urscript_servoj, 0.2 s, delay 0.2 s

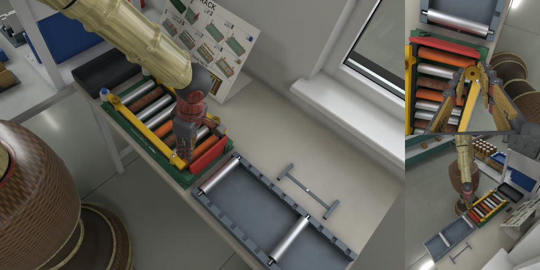R joints 44 13 35 94 0 39 -141, 414 -371 954, -1 1 -100, -99 -12 1, 27. Torso joints 263. Camera 58 -618 1694, 48 27 -84, 57 -82 6
servoj([0.7715, 0.2286, 0.6067, 1.6353, 0.0062, 0.6815, -2.4695])
rq_move(203)
set_torso([0.263])

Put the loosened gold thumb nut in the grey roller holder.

servoj([0.8209, 0.3713, 0.5479, 1.4641, 0.0024, 0.7609, -1.7304])
rq_move(207)
